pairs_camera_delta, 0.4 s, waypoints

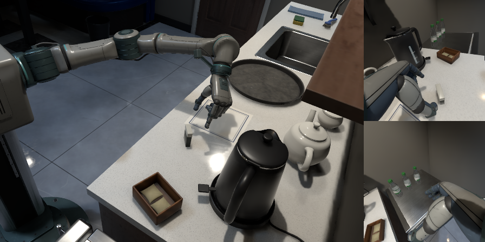R -334 54 457, 56 50 67, -1 80 -59, 93, tips 15 -10 122, 21 103 119, 4 105 123, -13 105 119, -28 101 98. L 64 -16 887, -49 74 47, -35 -65 67, 45, tips 15 -4 122, 15 -91 122, 7 -37 87, -9 -31 78, -19 -32 70. Camera 673, 11 -75 -65

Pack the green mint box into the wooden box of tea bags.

R: position x=+0 y=+0 z=+0 rotation rx=+0.0 ry=+0.0 rz=-0.1 | L: position x=-34 y=+56 z=+36 rotation rx=-3.7 ry=+3.6 rz=+14.8 grip=-1 thumb thumb_x=+0 thumb_y=+0 thumb_z=+0 index index_x=+0 index_y=+0 index_z=+0 middle middle_x=+0 middle_y=+0 middle_z=-1 ring ring_x=+0 ring_y=+0 ring_z=+0 little little_x=+0 little_y=+0 little_z=+0
